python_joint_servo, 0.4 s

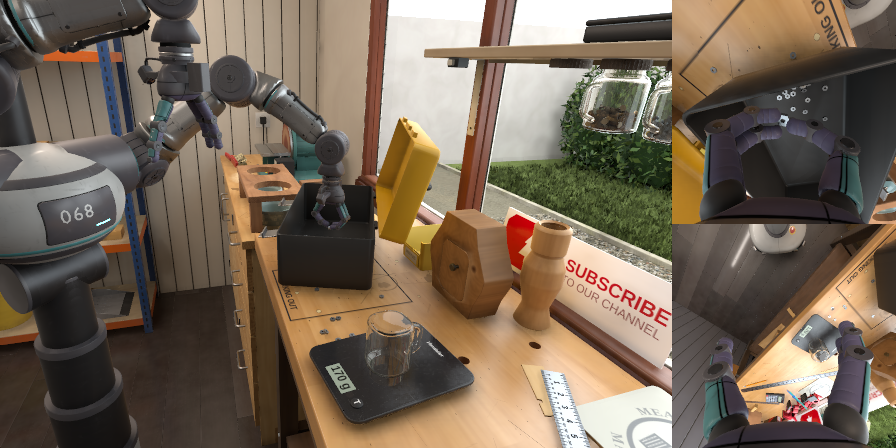R joints 143 -11 56 41 155 106 135, 324 23 357, 0 0 -100, 0 100 0, 83, tips 0 -50 96, 8 49 97, -8 49 97. L joints 142 29 -12 83 -18 -53 -13, 350 366 134, 0 0 -100, -100 -7 0, 3, tips 0 8 84, 8 -8 85, -8 -6 85. Torso joints 390. Camera 722 -346 462, -42 83 -37, 89 46 3
right.servo_j([2.490, -0.200, 0.970, 0.718, 2.701, 1.850, 2.358])
right.gripper.move(0.083)
right.move_thumb(0.000, -0.050, 0.096)
right.move_index(0.008, 0.049, 0.097)
right.move_middle(-0.008, 0.049, 0.097)
left.servo_j([2.474, 0.501, -0.201, 1.456, -0.306, -0.930, -0.227])
left.gripper.move(0.003)
left.move_thumb(0.000, 0.008, 0.084)
left.move_index(0.008, -0.008, 0.085)
left.move_middle(-0.008, -0.006, 0.085)
torso.move(0.390)

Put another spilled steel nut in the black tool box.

right.servo_j([2.490, -0.202, 0.970, 0.716, 2.701, 1.851, 2.358])
left.servo_j([2.464, 0.551, -0.230, 1.450, -0.327, -0.907, -0.267])
left.gripper.move(0.002)
left.move_thumb(0.000, 0.007, 0.085)
left.move_index(0.008, -0.006, 0.085)
